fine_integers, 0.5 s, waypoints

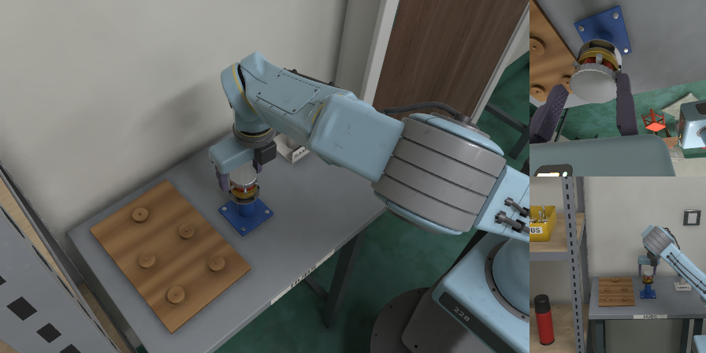R 321 -452 132, 0 -1 -100, -99 11 0, 60. Camera 650 -51 805, -39 -45 -80, -75 66 0
32069,-45151,13176,20897,-23430,88,5982

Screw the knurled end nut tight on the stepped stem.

32418,-47497,13153,28844,-12454,98,5982
